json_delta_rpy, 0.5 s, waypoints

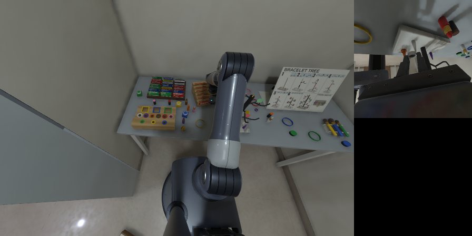R 478 -153 98, -52 -37 -77, 58 -82 0, 22. Base. Camera 11 152 742, 54 -1 -84, -1 -100 0

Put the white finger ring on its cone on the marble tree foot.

{"arm": {"position": {"x": -2.0, "y": -4.0, "z": -2.0}, "rotation": {"roll": -0.1, "pitch": 0.0, "yaw": 0.4}, "grip": 0.15}}
